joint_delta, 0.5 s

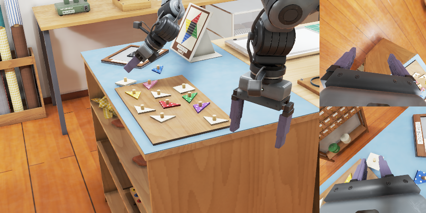R joints 42 50 -103 94 13 -69 -64, 458 -349 75, 60 -42 -68, -58 -82 -1, 36. L joints 15 72 -36 102 -67 -21 -42, 387 455 179, 13 -2 -99, 55 -83 9, 94. Torso joints 667. Base. Camera 815 1188 653, -26 -86 -43, -95 32 -7

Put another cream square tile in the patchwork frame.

R463491559416447614546500 B500500500
